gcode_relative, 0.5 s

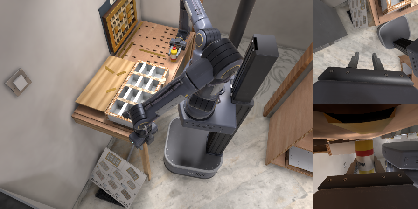R 254 -306 899, 18 97 -13, -98 19 0, 43. L 279 424 1052, 0 -1 -100, -58 -81 1, 40. Base. Camera 151 770 1879, 12 -55 -83, -98 -19 -2

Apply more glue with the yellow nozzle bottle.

T1 G91 G1 X-0.7 Y1.3 Z-7.6 A0.0 B0.0 C0.0 S72.3
